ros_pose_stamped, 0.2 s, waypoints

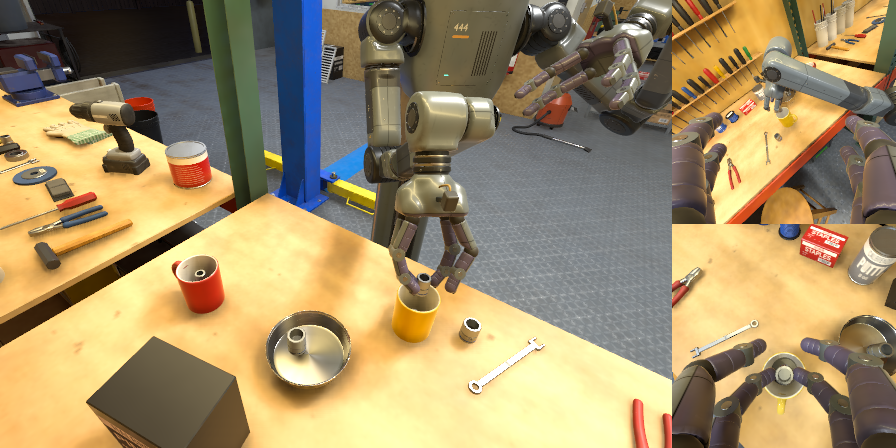R 688 -288 157, 49 -4 -87, -9 -100 0, 42, tips 22 -31 175, 22 31 176, -22 20 179, -22 -19 179. L 485 13 397, 35 -79 -51, -91 -15 -39, 151, tips 22 88 176, 22 -88 176, -22 -88 176, -22 88 176. Camera 1063 -523 578, -78 15 -60, 16 99 4
right_pose: {position: {x: 0.6880, y: -0.2881, z: 0.1571}, orientation: {x: 0.967, y: -0.042, z: 0.252, w: 0.011}}
right_gripper: {position: 0.0420}
right_thumb: {thumb_x: 0.0221, thumb_y: -0.0306, thumb_z: 0.1754}
right_index: {index_x: 0.0221, index_y: 0.0306, index_z: 0.1759}
right_middle: {middle_x: -0.0221, middle_y: 0.0198, middle_z: 0.1787}
right_ring: {ring_x: -0.0221, ring_y: -0.0194, ring_z: 0.1788}
left_pose: {position: {x: 0.4852, y: 0.0126, z: 0.3966}, orientation: {x: 0.598, y: -0.630, z: 0.467, w: 0.169}}
left_gripper: {position: 0.1513}
left_thumb: {thumb_x: 0.0221, thumb_y: 0.0876, thumb_z: 0.1759}
left_index: {index_x: 0.0221, index_y: -0.0877, index_z: 0.1758}
left_middle: {middle_x: -0.0221, middle_y: -0.0877, middle_z: 0.1758}
left_ring: {ring_x: -0.0221, ring_y: 0.0877, ring_z: 0.1758}

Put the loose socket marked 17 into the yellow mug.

right_pose: {position: {x: 0.6837, y: -0.2872, z: 0.1392}, orientation: {x: 0.966, y: -0.043, z: 0.253, w: 0.010}}
right_index: {index_x: 0.0221, index_y: 0.0306, index_z: 0.1758}
right_middle: {middle_x: -0.0221, middle_y: 0.0090, middle_z: 0.1754}
right_ring: {ring_x: -0.0221, ring_y: -0.0093, ring_z: 0.1759}
left_pose: {position: {x: 0.4847, y: 0.0127, z: 0.3958}, orientation: {x: 0.598, y: -0.630, z: 0.467, w: 0.169}}
